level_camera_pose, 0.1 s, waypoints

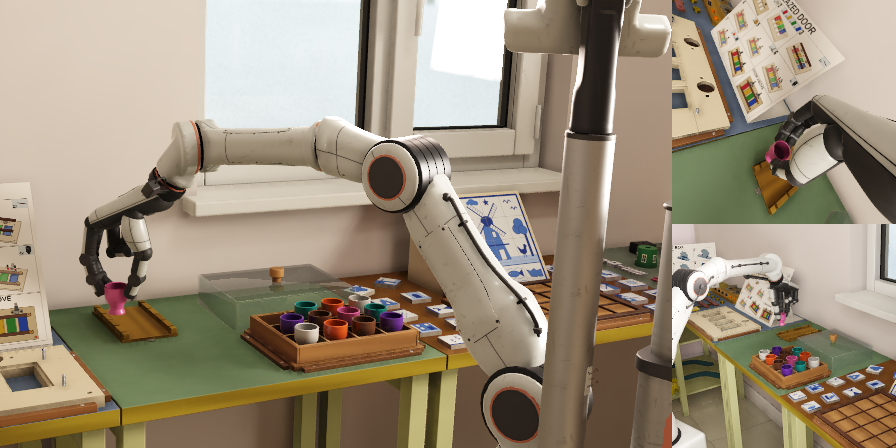R -357 507 1695, -3 100 2, -93 -4 37, 30, tips 22 38 176, 33 89 178, 8 89 177, -14 57 90, -30 56 80. Base. Camera 1382, 1 22 98, 100 -4 0
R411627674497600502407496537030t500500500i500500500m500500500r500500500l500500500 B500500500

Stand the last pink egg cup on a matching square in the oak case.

R430624676497600501408497540015t500513497i499493498m501494499r500501495l500502496 B500499500
